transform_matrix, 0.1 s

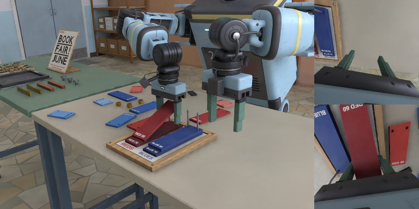R 500 6 53, 0 -1 -100, -7 -100 1, 64. L 600 271 137, 1 0 -100, 18 98 0, 69. Base. Camera 1211 630 434, -68 -65 -33, -68 74 -5
right matrix: 0.997 -0.071 0.003 0.500 -0.071 -0.997 -0.008 0.006 0.004 0.008 -1.000 0.053; gripper: 0.064
left matrix: -0.984 0.176 0.007 0.600 0.176 0.984 -0.003 0.271 -0.008 -0.002 -1.000 0.137; gripper: 0.069
base: 0.000 0.000 0.000

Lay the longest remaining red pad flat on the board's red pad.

right matrix: 0.997 -0.071 -0.033 0.500 -0.071 -0.997 -0.005 0.006 -0.032 0.007 -0.999 0.056; gripper: 0.070
left matrix: -0.984 0.176 0.007 0.600 0.176 0.984 -0.003 0.271 -0.007 -0.002 -1.000 0.137
